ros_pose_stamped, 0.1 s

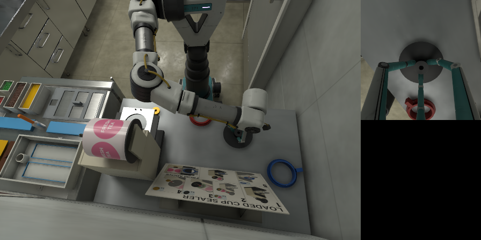R 481 185 25, 0 0 -100, 48 -88 0, 33, tips 0 -23 198, 21 12 199, -19 11 199. Base. Camera 801 -5 887, -41 -9 -91, -2 100 -9
pose: {position: {x: 0.4809, y: 0.1848, z: 0.0255}, orientation: {x: -0.969, y: -0.248, z: 0.002, w: 0.001}}
gripper: {position: 0.0332}
thumb: {thumb_x: 0.0000, thumb_y: -0.0225, thumb_z: 0.1983}
index: {index_x: 0.0210, index_y: 0.0124, index_z: 0.1988}
middle: {middle_x: -0.0191, middle_y: 0.0110, middle_z: 0.1987}
base: {forward: 0.0000, left: 0.0000, turn_left: 0.000}

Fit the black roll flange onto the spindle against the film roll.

pose: {position: {x: 0.4806, y: 0.1848, z: 0.0276}, orientation: {x: -0.969, y: -0.248, z: 0.002, w: 0.001}}
gripper: {position: 0.0182}
thumb: {thumb_x: 0.0000, thumb_y: -0.0066, thumb_z: 0.1935}
index: {index_x: -0.0011, index_y: -0.0010, index_z: 0.1905}
middle: {middle_x: 0.0017, middle_y: -0.0014, middle_z: 0.1905}
base: {forward: 0.0001, left: 0.0000, turn_left: 0.000}
